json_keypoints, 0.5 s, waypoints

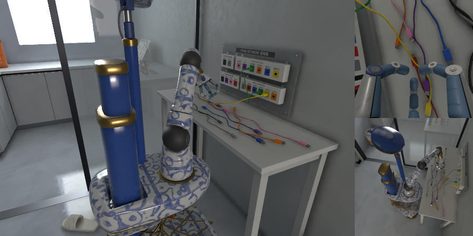R 435 311 59, 37 -49 -79, -47 63 -61, 23, tips 0 -19 133, 17 10 133, -17 10 133. Base. Camera -255 -726 443, 37 84 -39, 91 -41 -1
{"arm": {"points": [390.2, 370.0, 153.7, 444.6, 297.5, 72.3, 424.4, 324.7, 45.9], "thumb": [0.0, -19.1, 132.5], "index": [17.2, 10.1, 132.8], "middle": [-16.8, 9.9, 132.8]}, "base": [0.0, 0.0, 0.000]}

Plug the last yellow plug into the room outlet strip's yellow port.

{"arm": {"points": [409.2, 352.0, 113.7, 461.8, 278.1, 32.3, 442.2, 305.8, 5.8], "thumb": [0.0, -19.0, 132.5], "index": [17.6, 9.7, 132.8], "middle": [-16.7, 10.0, 132.9]}, "base": [0.1, 0.0, 0.000]}
